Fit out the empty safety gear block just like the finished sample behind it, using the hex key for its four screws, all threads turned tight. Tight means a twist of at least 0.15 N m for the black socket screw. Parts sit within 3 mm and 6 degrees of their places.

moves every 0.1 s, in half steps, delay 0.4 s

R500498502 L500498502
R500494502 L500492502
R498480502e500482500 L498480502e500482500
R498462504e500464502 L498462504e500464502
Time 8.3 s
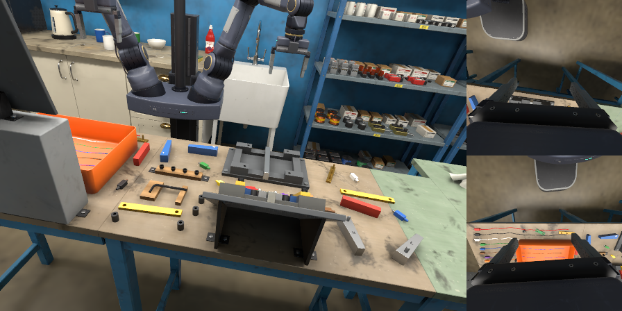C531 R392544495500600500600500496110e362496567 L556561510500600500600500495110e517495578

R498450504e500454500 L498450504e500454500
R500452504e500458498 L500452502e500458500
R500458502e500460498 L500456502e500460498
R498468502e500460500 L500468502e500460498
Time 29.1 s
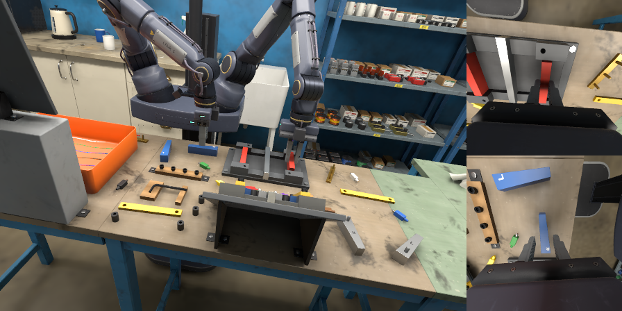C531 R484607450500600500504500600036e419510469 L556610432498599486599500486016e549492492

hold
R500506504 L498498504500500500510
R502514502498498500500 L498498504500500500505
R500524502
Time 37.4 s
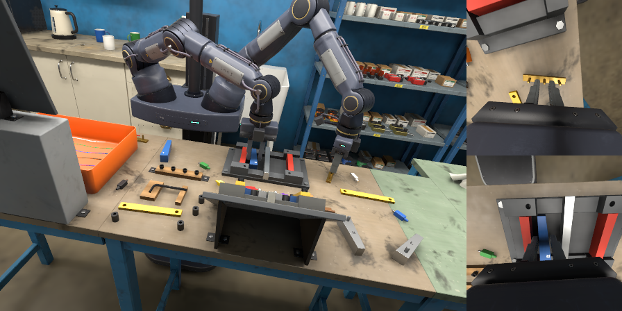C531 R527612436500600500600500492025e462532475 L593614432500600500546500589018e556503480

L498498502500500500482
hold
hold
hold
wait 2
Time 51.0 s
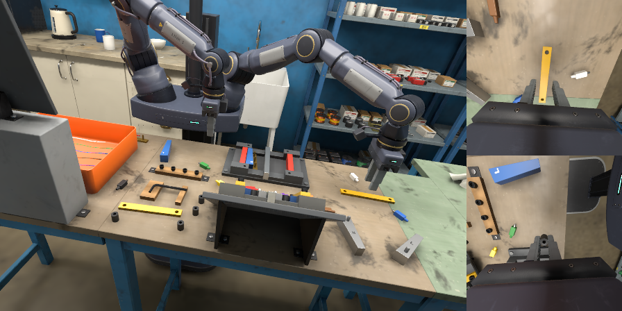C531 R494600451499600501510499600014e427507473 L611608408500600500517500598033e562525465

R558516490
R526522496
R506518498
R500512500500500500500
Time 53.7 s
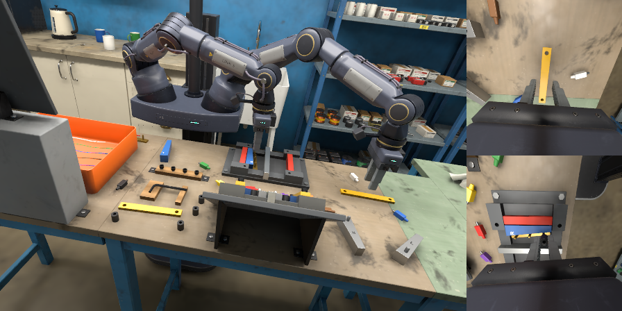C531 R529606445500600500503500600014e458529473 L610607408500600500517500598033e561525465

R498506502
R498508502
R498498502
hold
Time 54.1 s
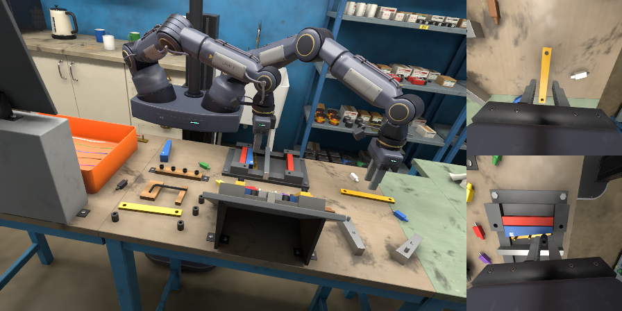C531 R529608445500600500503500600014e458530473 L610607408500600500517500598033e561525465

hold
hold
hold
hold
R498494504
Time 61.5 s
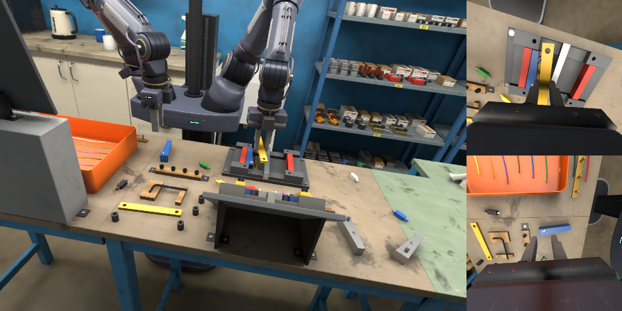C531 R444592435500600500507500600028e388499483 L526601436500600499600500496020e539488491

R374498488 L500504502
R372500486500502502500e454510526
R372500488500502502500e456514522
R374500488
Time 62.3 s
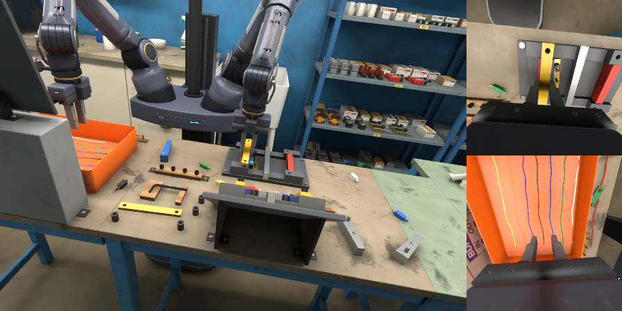C531 R388592429500600500511500599028e366500498 L521606437499600500599501486020e538489487

R376498486
R376500488500502500500
R390512490
R414526492
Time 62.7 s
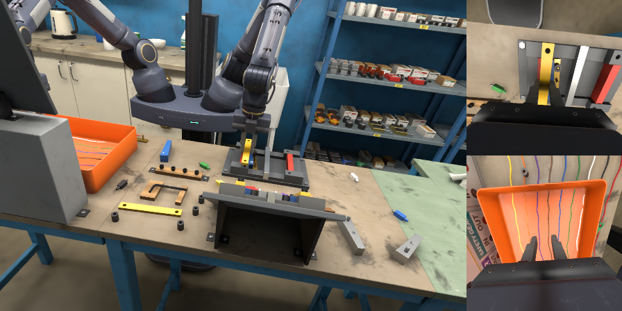C531 R361592426500600500513500599028e359504499 L521606437499600500599501486020e538489487

R448544496498502502500
R478554500
R496550500
R500540500
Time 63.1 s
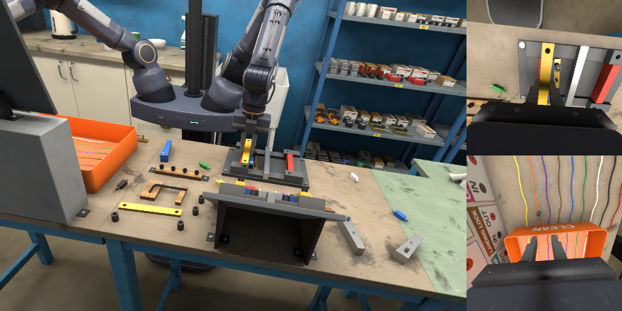C531 R336594423501600500514499599028e353513496 L520606437499600500599501486020e538489487

R502524502
R502514502
R502504502
hold
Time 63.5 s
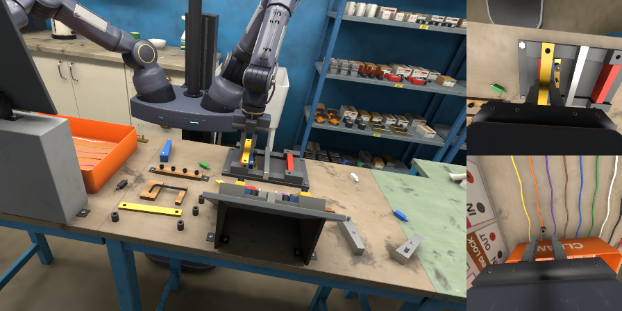C531 R331603423500600500514500599028e351517494 L520606437499600500599501486020e538489487

hold
hold
hold
L502498502
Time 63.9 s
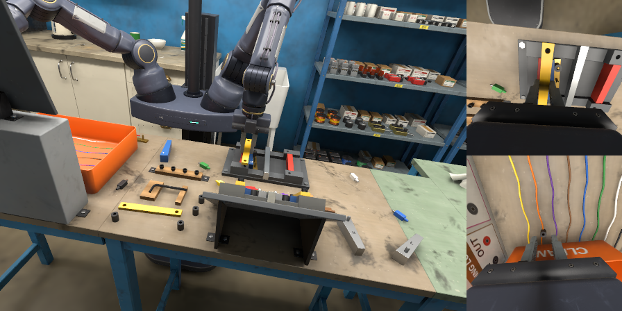C531 R331607423500600500514500599028e351519493 L520606437499600500599501486020e538489487

R504496502 L504500500
hold
R502498500
hold
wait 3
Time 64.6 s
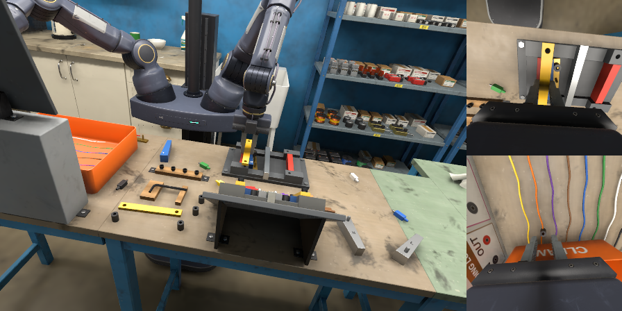C531 R331607423500600500515500599028e351519493 L521606437499600500599501486020e538489487

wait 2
L500500504
L500502504
L502506502
L502508502500502500500
L502508502
L500504502
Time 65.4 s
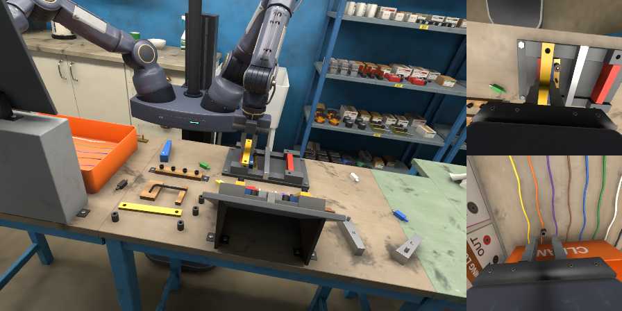C531 R331607422500600500514500599028e351519493 L521607437499600500599501486020e538489487

hold
hold
hold
R504510502 L502500502500500500510
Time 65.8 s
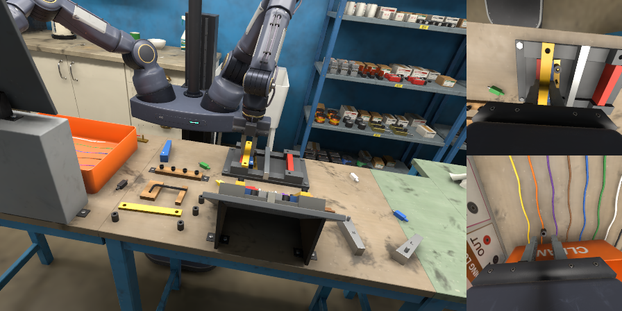C531 R331607422500600500514500599028e351519493 L521609437499600500599500485020e538490486

R504524500 L502500502500500500507
R504536500e490524492
R502538500
R502532502
R502524502
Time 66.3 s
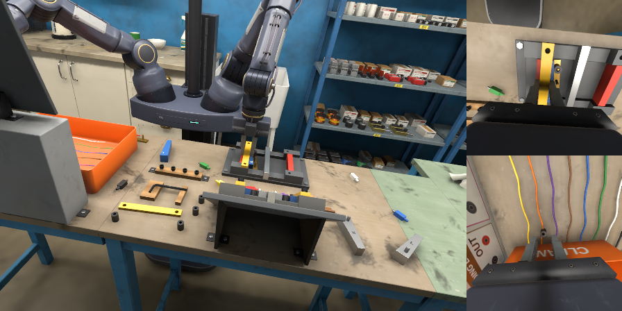C531 R332610422500600500514500599028e350520492 L521609437500600500599500485020e538490485

R502512502
hold
hold
R502498502500500500472
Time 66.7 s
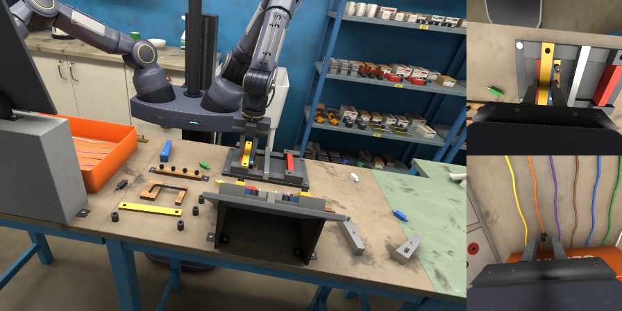C531 R332617422500600500515500599028e349524491 L521609437500600500599500485027e538490486

hold
hold
hold
hold
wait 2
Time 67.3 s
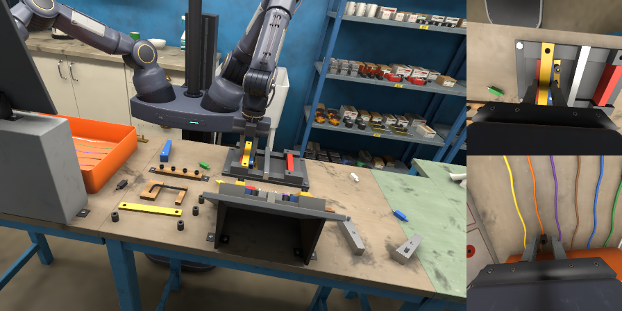C531 R332618422500600500515500599028e349524491 L521609437500600500599500485027e538490486

hold
R500488502 L500488502
R500474502 L502476502
R502450502 L514460500
R502434502 L532454498
R502424502 L564464494
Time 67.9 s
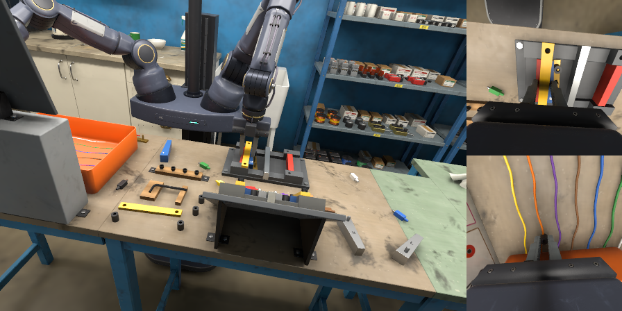C531 R332617422500600500515500599015e349524491 L521609437500600500599500485027e538490486

R502424506 L596478488
R504434524 L620488486
R510448548500498500500 L630494484
R532470564 L630496486
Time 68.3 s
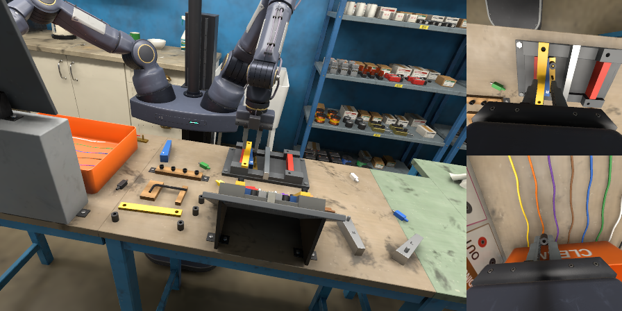C531 R332608422500600500515500599015e350520493 L524601437500600500599500485027e539488492

R558486568 L632494486
R590496548502498498500 L632494483500500498500
R616498522 L630496484
R630500506500498500500 L628496484
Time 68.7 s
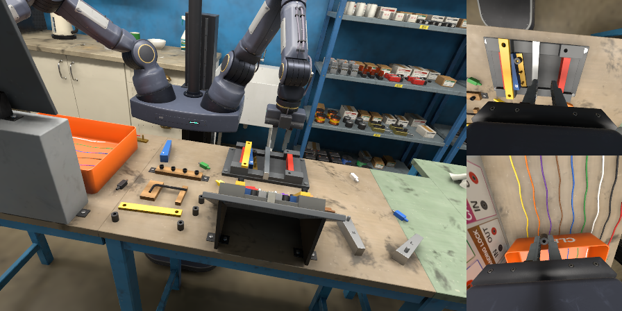C531 R333595427500600500514500599015e353511499 L547598434499600500599501485027e544489494

R632500502500496500500 L614496486e542538480
R636498502e526488482 L586496492
R636498502e526492476 L556498496
R632498502500498500500e528496470 L524498498
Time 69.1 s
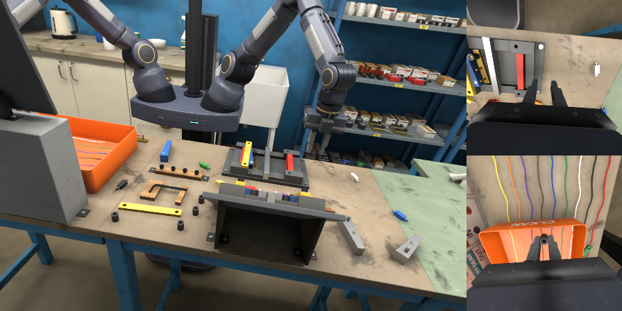C531 R351593437500600500513500599015e358501507 L576597430499600500599501486027e551495489

R630498500e532498464 L506498500
R630500502500498498500
R634500501500496498500
R634498502
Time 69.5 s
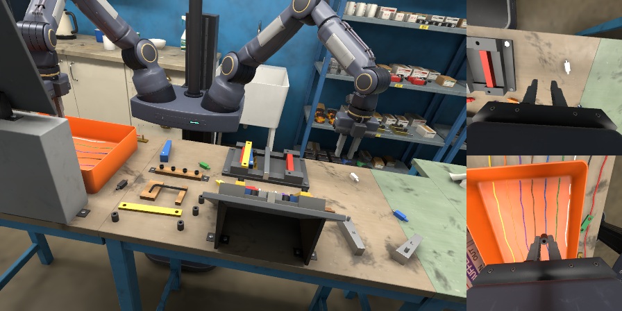C531 R380593437500600500511500599015e365497504 L595597427499600500599501486027e558502486

R630498502
R632498502500498498500
R632500502
R632500502500496500500
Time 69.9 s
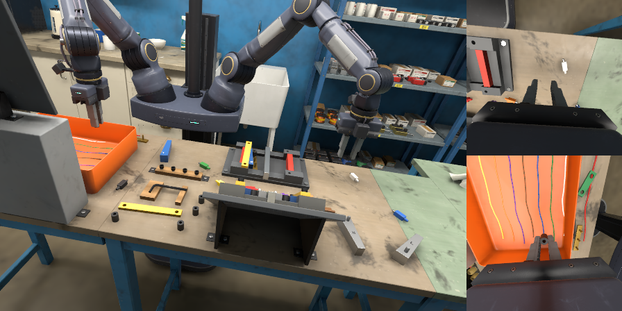C531 R409593437500600500509500600015e373497495 L596597427500600500599500486027e558502486

R632498502
R634498502498498498500
R630498502498498498500e586528458
R632498502
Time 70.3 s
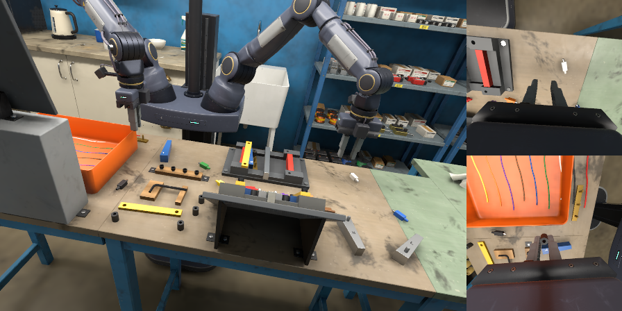C531 R441593436500600501508499600015e390500481 L596597427500600500599500486027e558502486

R632498502500498498500
R632500502
R630500502498496500500
R632498502
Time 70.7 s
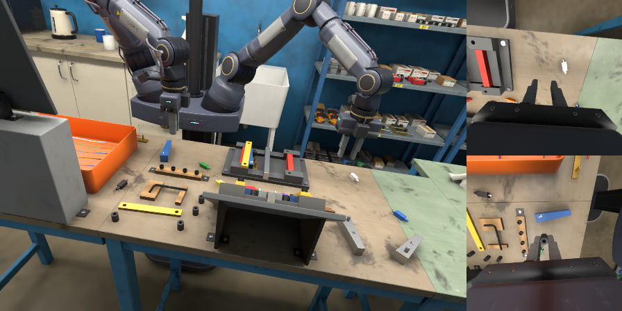C531 R466593436500600500506500600015e405504474 L596597427500600500599500486027e558502486

R630498502
R626502502500498498500
R612510502
R584528502498498498500
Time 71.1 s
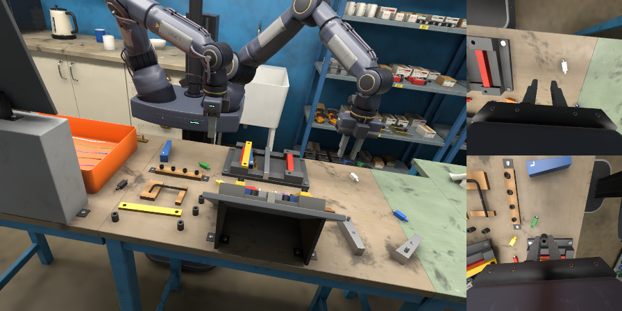C531 R496593436499600500504500600015e428512469 L596597427500600500599500486027e558502486

R548542500
R520546500
R504540500
R498526502
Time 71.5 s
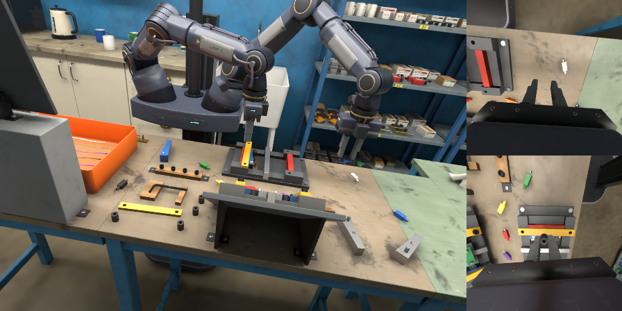C531 R523594436499600501503499600015e454525472 L596597427500600500599500486027e558502486

R496514502
R496504502
hold
R498498502
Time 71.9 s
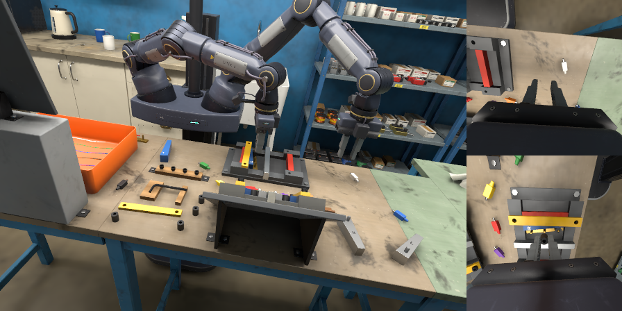C531 R529604436500600500502500600015e461534473 L596597427500600500599500486027e558502486

hold
hold
hold
hold
hold
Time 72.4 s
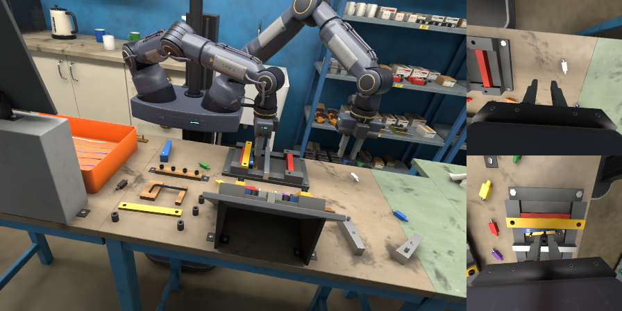C531 R529606436500600500502500600015e461534473 L596597427500600500599500486027e558502486

hold
R494498504 L496496504
hold
L496496502
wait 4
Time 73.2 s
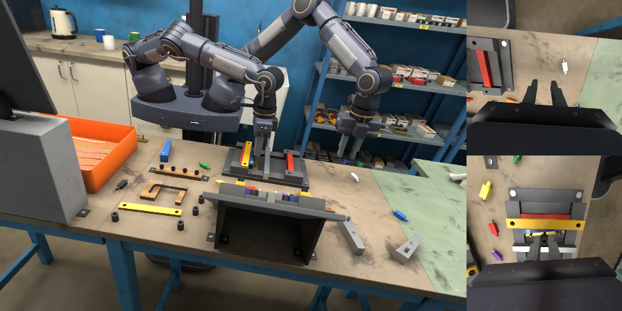C531 R529606436500600500502500600015e460534473 L595597427500600500599500486027e558501486

hold
R498500504
R498504506
R498506506
R498506502
R498506502
R498506502
R498506502
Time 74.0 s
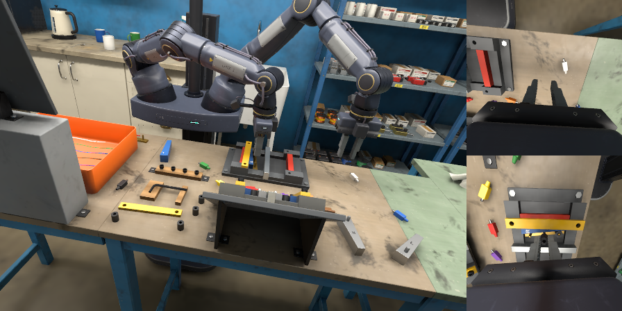C531 R529607437500600500502500600015e460534473 L595597427500600500599500486027e558501486

R498506502
R498506502
R498508504
R496510504
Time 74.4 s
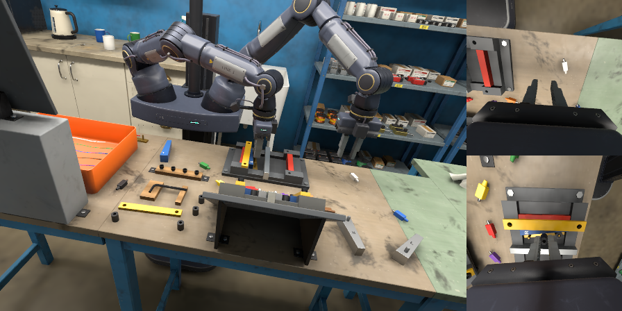C531 R529608436500600500502500600015e460535473 L595597427500600500599500486027e558501486

R496510502
R498508502
R498508504
R498506504
